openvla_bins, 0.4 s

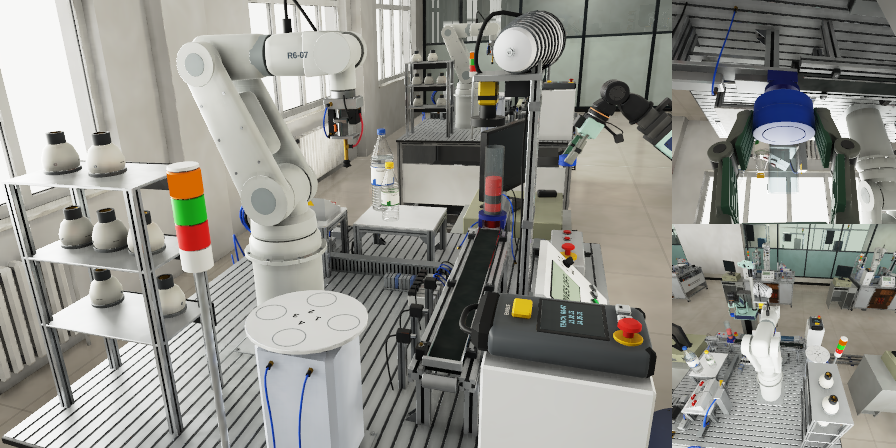R 732 -210 1731, -43 81 40, -22 34 -91, 50. Base. Camera 839, -6 -94 -33

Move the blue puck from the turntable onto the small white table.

92 133 182 128 133 129 107 128 128 128
